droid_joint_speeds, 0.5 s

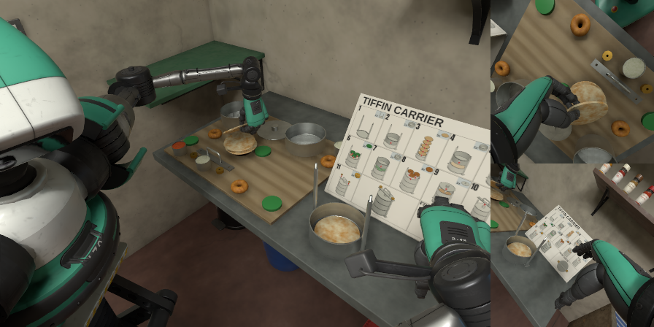R joints 84 7 -38 48 89 -75 -50, 651 38 278, 8 38 -92, 20 90 39, 96, tips 15 -12 123, 21 106 124, 4 106 125, -13 107 122, -28 104 102. L joints 108 106 -100 93 80 -94 -62, 262 646 125, -46 54 -71, -46 54 71, 2, tips 15 -37 124, 24 -53 125, 6 -55 125, -10 -41 57, -21 -40 52. Torso joints 235. Base. Camera 483 -313 706, -19 78 -60, 98 16 -10

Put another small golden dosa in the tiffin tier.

[0.00, 0.00, 0.00, 0.00, 0.00, 0.00, 0.00, 0.00, 0.000, 0.000, 0.000, 0.000, 0.000, 0.000, 0.000, 0.000, 0.000, 0.000, 0.000, 0.000, 0.000, 0.000, 0.000, 0.02, -0.05, 0.11, -0.03, 0.01, -0.13, 0.07, 1.00, 0.000, 0.000, 0.000, 0.000, 0.000, 0.000, 0.000, 0.000, 0.000, 0.000, -0.002, -0.002, -0.001, -0.002, -0.001, 0.000, 0.000, 0.000, 0.000]
